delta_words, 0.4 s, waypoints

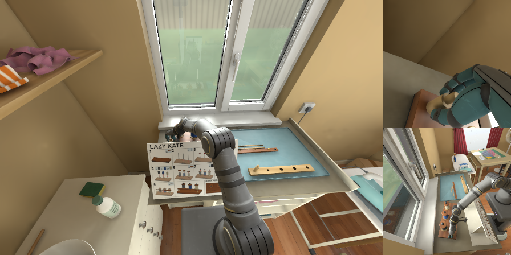R -135 655 547, -3 100 -1, -87 -2 49, 23, tips 13 22 105, 18 58 105, 3 56 105. Base. Camera 717, 0 69 72, 100 0 0

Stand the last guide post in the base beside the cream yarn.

R up 11 tipaway 0 open 6t500497500i500502500m500503500 B500500500
